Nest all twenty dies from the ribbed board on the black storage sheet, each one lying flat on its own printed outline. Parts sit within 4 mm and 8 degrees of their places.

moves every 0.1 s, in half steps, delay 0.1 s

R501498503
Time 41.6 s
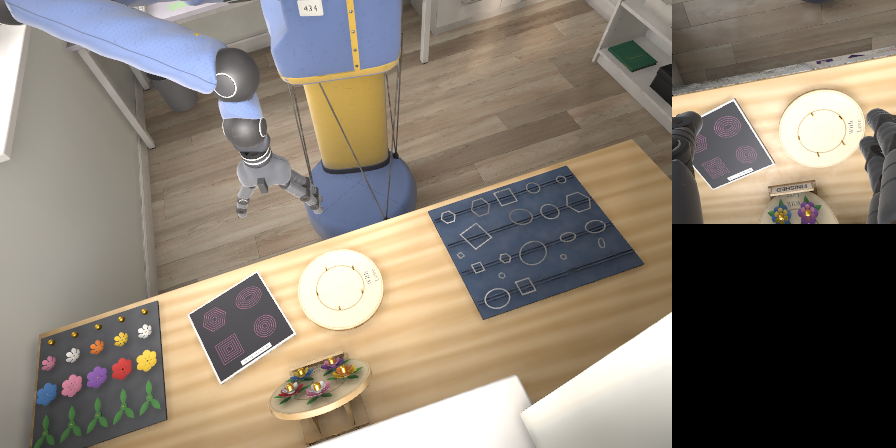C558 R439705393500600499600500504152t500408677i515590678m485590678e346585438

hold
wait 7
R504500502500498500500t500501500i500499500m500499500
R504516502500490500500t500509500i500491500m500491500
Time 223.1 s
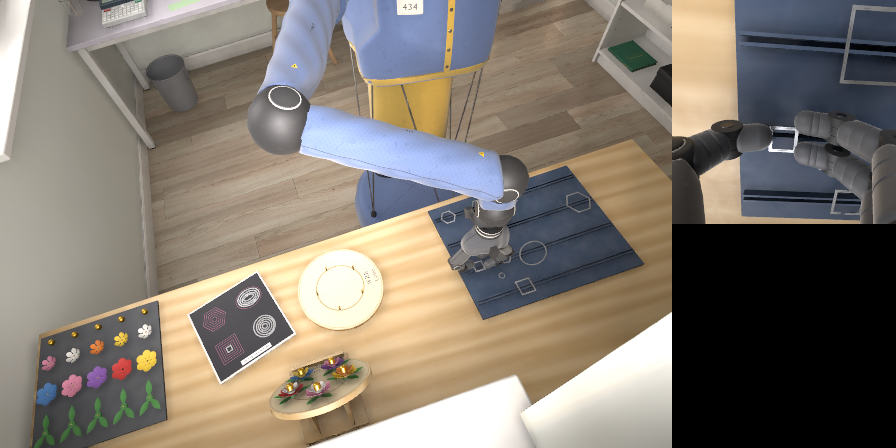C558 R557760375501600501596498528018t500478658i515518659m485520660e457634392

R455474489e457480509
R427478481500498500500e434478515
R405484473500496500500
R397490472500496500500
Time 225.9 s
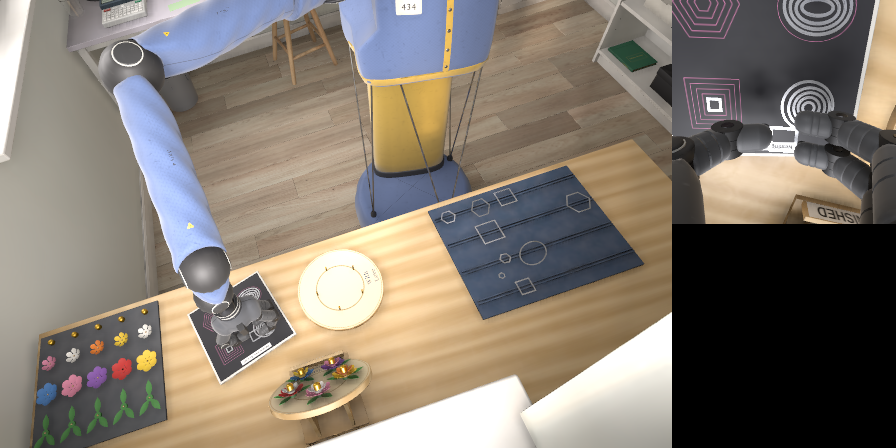C558 R408756333501600502585498552018t500478658i515518659m485520660e381630431

R432522481499496502500e509520489
R453526488
R476524494
R496518500
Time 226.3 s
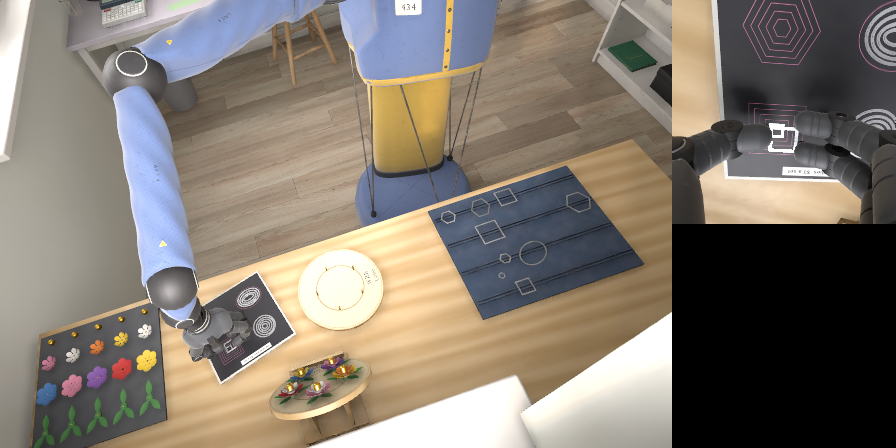C558 R396761329502600502584497554018t500478658i515518659m485520660e382633430

R503510503
R503500503497500501500
hold
hold
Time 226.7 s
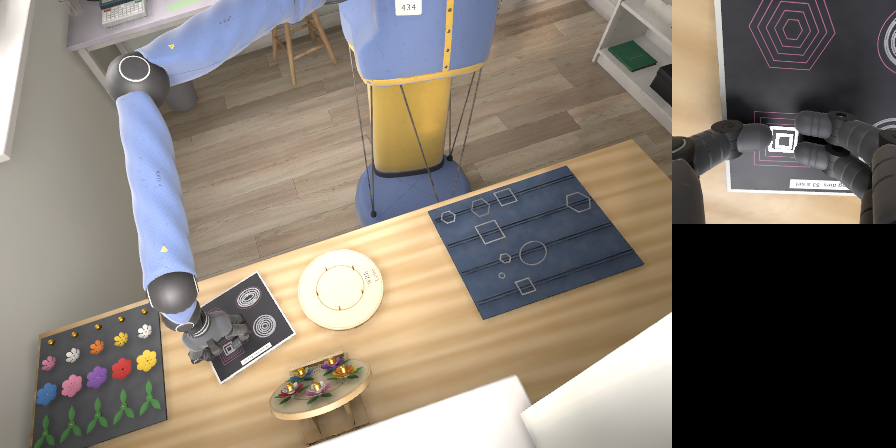C558 R395764329501600501584498554018t500478658i515518659m485520660e382634430

R502496501
hold
hold
R504494502
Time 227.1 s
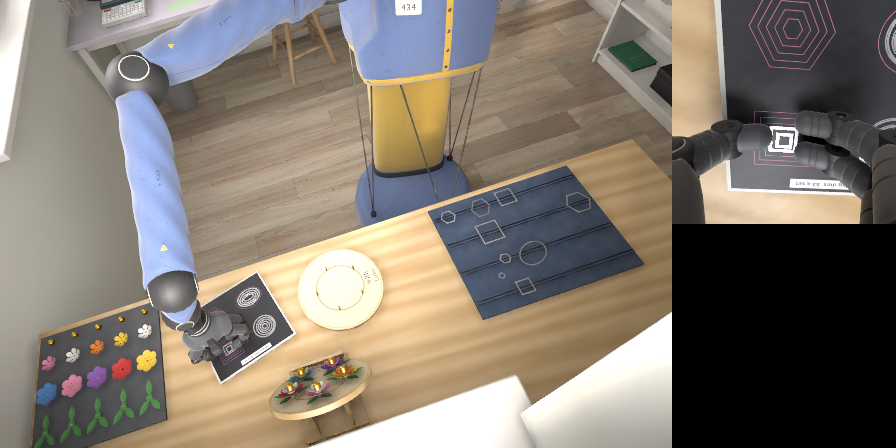C558 R395764329501600501584499554018t500478658i515518659m485520660e382635430

hold
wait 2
Rt500501500
R501498503t500501500m500499500
Rt500498500i500502500m500502500
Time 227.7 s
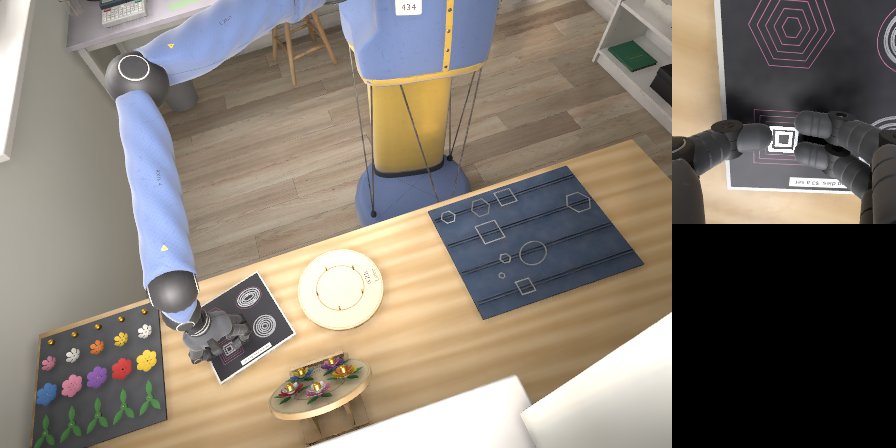C558 R395764329501600501584499554018t500478658i515518659m485520660e382634430

Rt500497500i500503500m500503500
Rt500496500i500503500m500503500
Rt500498500
hold
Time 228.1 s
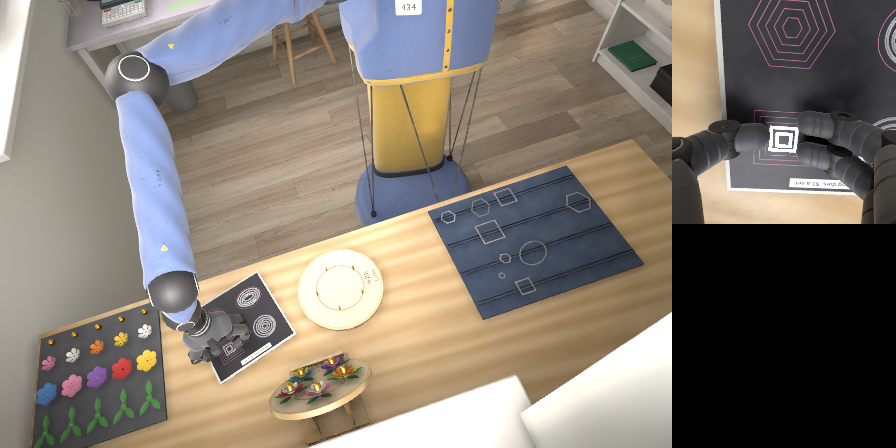C558 R395764329501600501584499554024t500475658i515521659m485523660e382635430

Ri500502500
hold
R502494501
R502490501
R501484503
R503484503
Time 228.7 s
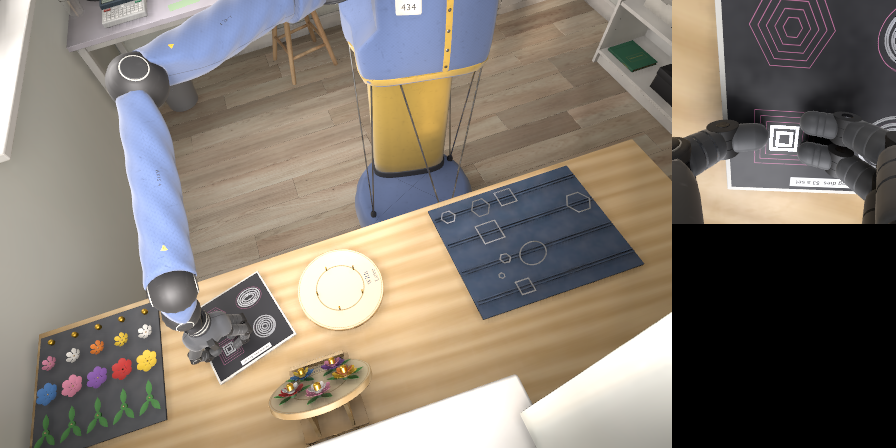C558 R395763329501600501584499554026t500475658i515523660m485523660e382634430

hold
hold
Ri500501500
hold
